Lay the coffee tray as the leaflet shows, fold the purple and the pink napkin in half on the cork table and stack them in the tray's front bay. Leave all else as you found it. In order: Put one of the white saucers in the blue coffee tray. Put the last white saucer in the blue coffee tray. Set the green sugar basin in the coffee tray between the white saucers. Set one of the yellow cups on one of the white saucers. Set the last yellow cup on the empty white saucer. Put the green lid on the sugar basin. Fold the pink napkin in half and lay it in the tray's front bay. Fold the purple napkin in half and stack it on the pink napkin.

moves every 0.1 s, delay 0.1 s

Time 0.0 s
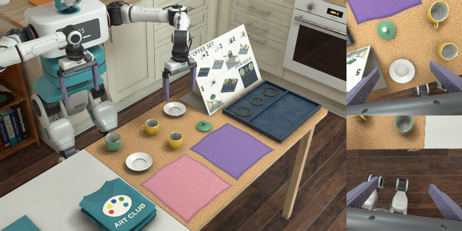C537 R407741605500600500421500439128e340683571 L507752624500600500421500438128e505695698

hold
R500498500 L500498500
R500492500e500492500 L500492500e500492500
R500484500e500483500 L500484500e500483500
R500478500e500478500 L500477500e500478500
R500474500e500477500 L500474500e500477500
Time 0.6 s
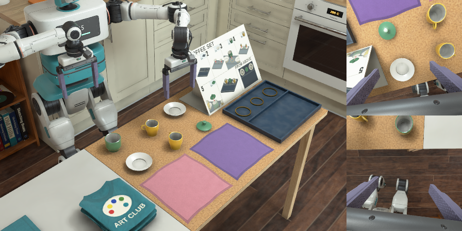C537 R407735605500600500421500439128e340679571 L507747624500600500421500438128e505691698

R500473500e500476501 L500474500e500477499
R500478500e500479500 L500478500e500479500
R500481500e500480500 L500480500e500479500
R500481500e500480500 L500481500e500480500
R500480500e500480500 L500481500e500481500
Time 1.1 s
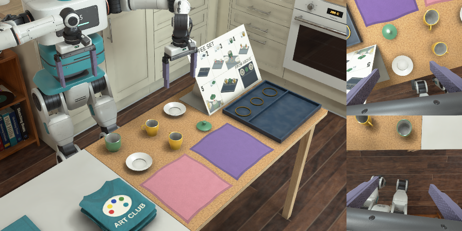C537 R407722605500600500421500439128e340667571 L507734624500600500421500438128e505678698

R500480500e500481500 L500481500e500481500
R500484500e500483500 L500484500e500482500
R500491500e500487499 L500491500e501486501
L500497500
hold
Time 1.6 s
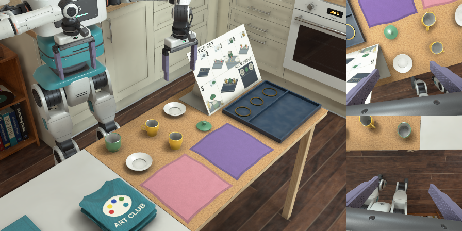C537 R407714605500600500421500439128e340657571 L507726624500600500421500438128e505669698

hold
hold
hold
B503500503
B510500513
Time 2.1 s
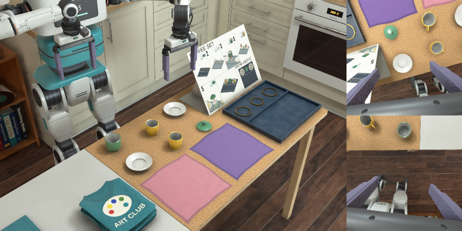C537 R407715605500600500421500439128e340657571 L507726624500600500421500438128e505669698

B521501527
L502501500 B533501540
B543502552
R502501499 L502501500 B549503561
L501501501 B554503568
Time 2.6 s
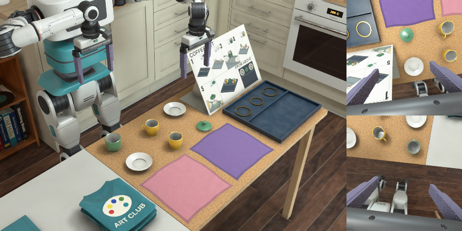C537 R430715598500600500431500428128e364657558 L527726631500600500431500428128e512668703

R501500501 B558503572
B559504573
B557504571
B552504566
B546503558
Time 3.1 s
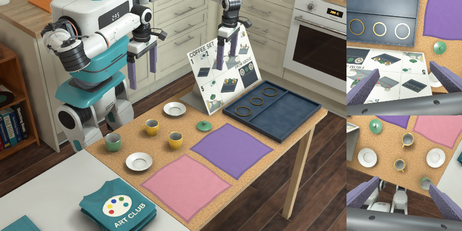C537 R477715594500600500453500412128e423657538 L561727652500600500453500412128e527669718

B539502549
B530501537
L499499499 B519500524
R498499500 B508500510
L498498499 B500500498
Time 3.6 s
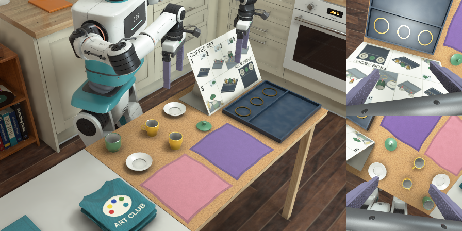C537 R502715598500600500466500406128e462657534 L576727667499600500466500406128e534669729

B498500488
B499500479
B499500471
R500500499 L501501498 B499500463
B499500456
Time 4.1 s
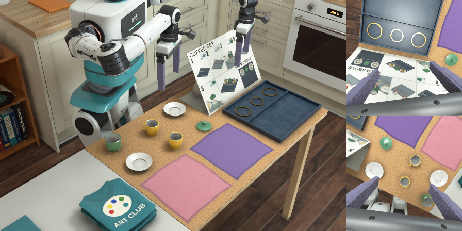C537 R496715593500600500459500409128e455657532 L576726657500600500460500409128e538669723

R499500499 B498500449
B497500442
B497500436
L499499499 B497500431
B497501427
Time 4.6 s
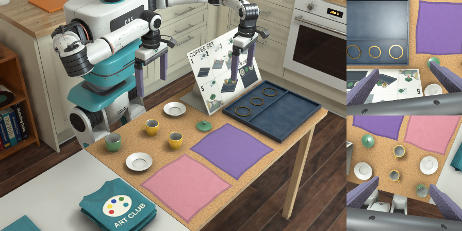C537 R479715580500600500440500420128e428657529 L571726625500600500441500419128e548669699

B497501424
B497500421
R499500500 B497500420
B496500419
B496500420
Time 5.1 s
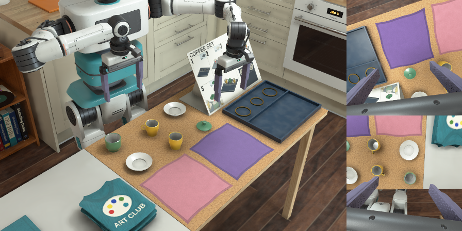C537 R453715569500600500419500441128e389657535 L554726584500600500420500441128e554669662

B497500421
B497501423
B497501426
B497500431
B497500436
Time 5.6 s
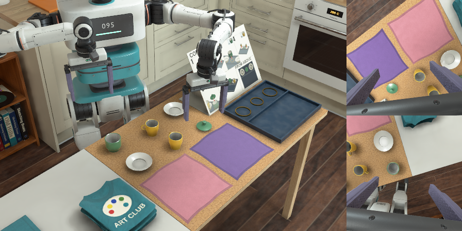C537 R425715566500600500406500467128e353657553 L526726551500600500406500467128e548669625

B497500441
B498500447
R501500500 B498500454
L501500500 B498500462
B499500470
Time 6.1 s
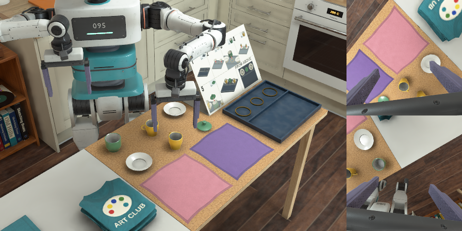C537 R405715569500600500401500487128e332657572 L501726534500600500401500487128e538668600

L501500501 B499500479
R501500500 B499500487
L501500501 B499500497
R501499500 B492500512
L501500500 B480499531
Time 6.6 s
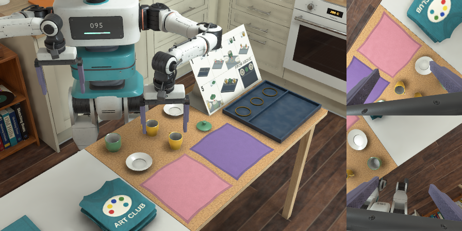C537 R400715571500600500400500492128e326657579 L494726531500600500400500492128e533669593

R501499502 L502499502 B469499546
R501499503 L502498503 B463499553
B464498552
B472498541
B485499524
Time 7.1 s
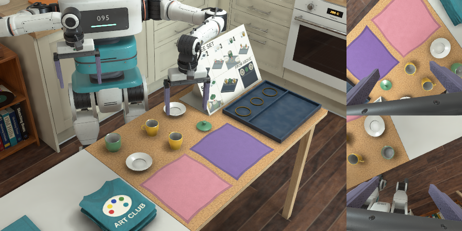C537 R414714586500600500403500475128e339657580 L514726563500600500403500475128e541669628

hold
R499501497 L499502497
hold
hold
hold
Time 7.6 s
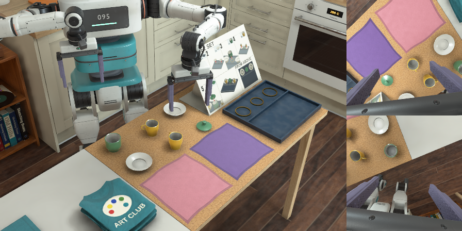C537 R416715587500600500404500473128e341657580 L516726567500600500404500472128e542669637

hold
hold
hold
R488500497 L490508497
R476500493 L479517492
R464500490 L469526489
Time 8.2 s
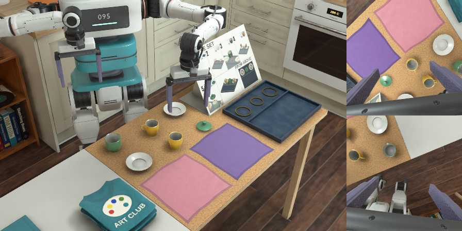C537 R412715586500600500404500473128e339657581 L513729566500600500404500472128e541669636

R456500488 L464530487
R453500488 L461532486
R453500487e460509526 L461532486
R453500487e464508528 L461533486
R453500487e467509529 L462532486
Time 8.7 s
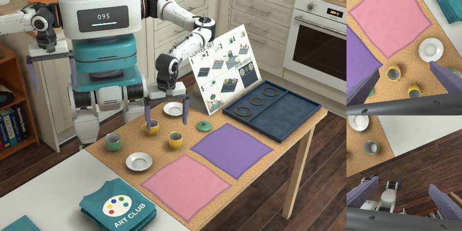C537 R388715579501600500404501472128e318663592 L493746558500600501404500472128e530677625

R453500487 L461532486
R453500487 L462532485e467515483
R454500487 L465535487e467515485
R455500488 L469537489
R464500490 L480534493
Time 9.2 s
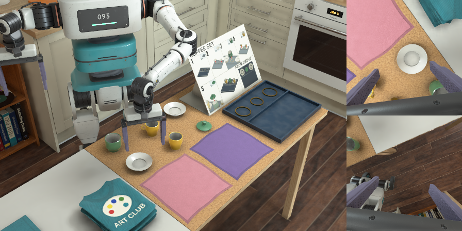C537 R362715572501600500404501472128e302669608 L473764551500600501404500472128e513685615

R475500493 L491526496
R487500496 L497514498
hold
L500500500
hold
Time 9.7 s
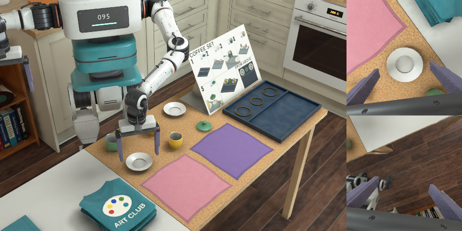C537 R353715569500600500404500473128e297671615 L468774549500600500404500472128e505692613

L500501500
L499508500
L499515500
L499518500
L499517500
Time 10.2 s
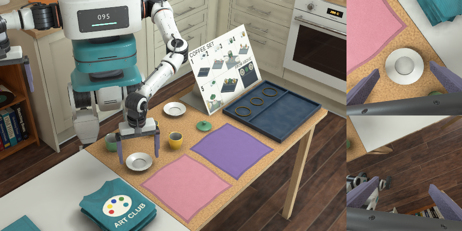C537 R353715569500600500404500473128e297671614 L468778549500600500404500472128e504694613

L499510500
hold
hold
L501500500500500500460
L501500500500500500460
L500500500500500500460
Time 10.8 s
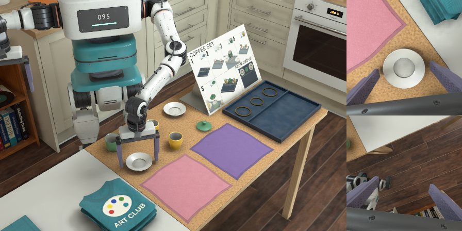C537 R353715569500600500404500473128e298671614 L468782549500600500404500472128e503696613

hold
hold
L500500500500500500460
L500500500500500500490
L500500500500500500490
L500500500500500500490
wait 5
L500485500
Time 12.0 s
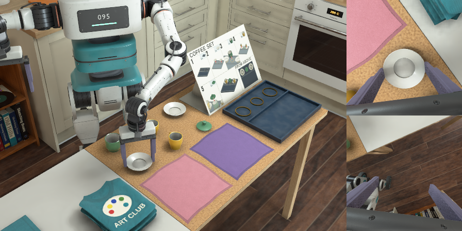C537 R353715569500600500404500473128e298671614 L468782549500600500404500472099e503696613

L501470501e511483500
L507459505e519475501
L514457511
L527469519500502500500
L538486528501503500500
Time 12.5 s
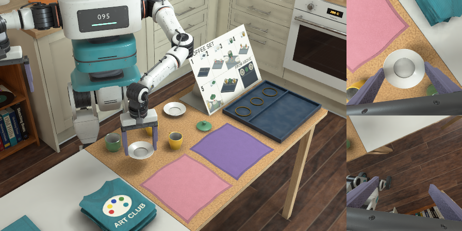C537 R353715569500600500404500473128e297671614 L471766551500600499404500472099e511687614

L544496533501503500500
L544499533501503500500e543496530
L544501533501503500500e539495532
L545501533501502500500e537495536
L545500533501502500500
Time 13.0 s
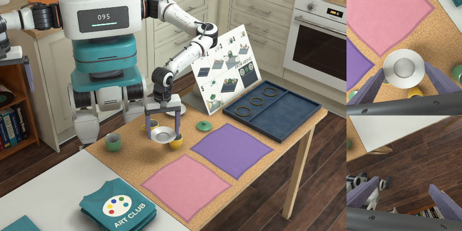C537 R353715569500600500404500473128e297671614 L494762568500600499402500478099e536684630

L544500533501503500500
L544500532501503500500
L544500532500503500500
L544500533500503500500
L544500533501502500500
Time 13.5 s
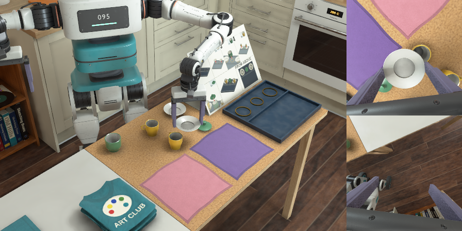C537 R353715569500600500404500473128e297671614 L518762587500600499401500483099e552683653

L544500532501502500500e513493542
L544500532501503499500
L544500533500503499500
L544500533500503500500
L545499532500502500500
